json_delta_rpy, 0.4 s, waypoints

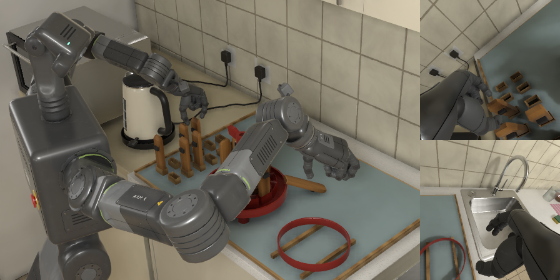R 479 -343 317, 11 23 -97, 91 -42 0, 59, tips 15 10 125, 23 84 125, 6 83 126, -10 40 66, -22 39 59. L 422 295 141, 0 0 -100, -96 -27 0, 25, tips 15 -20 124, 15 -75 125, 7 -44 74, -10 -40 66, -21 -39 59. Base. Camera -188 -1380 1186, 31 79 -53, 91 -40 -7

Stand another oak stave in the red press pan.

{"right": {"position": {"x": 0.9, "y": -0.9, "z": -0.6}, "thumb": {"thumb_x": 0.1, "thumb_y": 0.3, "thumb_z": 0.0}, "middle": {"middle_x": 0.0, "middle_y": -0.3, "middle_z": 0.0}, "ring": {"ring_x": -0.1, "ring_y": -0.1, "ring_z": 0.0}, "little": {"little_x": 0.6, "little_y": 0.0, "little_z": -0.2}}, "left": {"position": {"x": 1.3, "y": 0.3, "z": -13.5}, "rotation": {"roll": 0.1, "pitch": -0.1, "yaw": 0.1}, "thumb": {"thumb_x": -0.1, "thumb_y": -0.1, "thumb_z": 0.0}, "middle": {"middle_x": 0.0, "middle_y": -0.8, "middle_z": -0.7}, "ring": {"ring_x": 0.0, "ring_y": -0.1, "ring_z": 0.2}, "little": {"little_x": 0.3, "little_y": 0.0, "little_z": 0.0}}, "base": {"forward": 0.0, "left": -0.1, "turn_left": 0.0}}
